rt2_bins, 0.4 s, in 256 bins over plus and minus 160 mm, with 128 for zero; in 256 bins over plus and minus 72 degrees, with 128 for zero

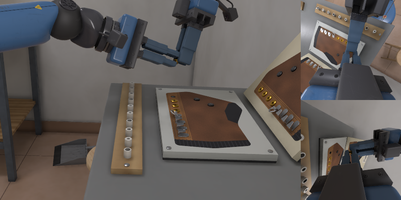R 567 -51 77, 94 -6 -33, 33 34 88, 9. L 596 -48 75, -33 -33 -88, -6 94 -33, 13. Base. Camera 350 -703 266, 25 89 -38, 97 -24 5

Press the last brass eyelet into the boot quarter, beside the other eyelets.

0 115 126 132 130 129 126 229 128 128 128 128 128 128 254 128 128 128
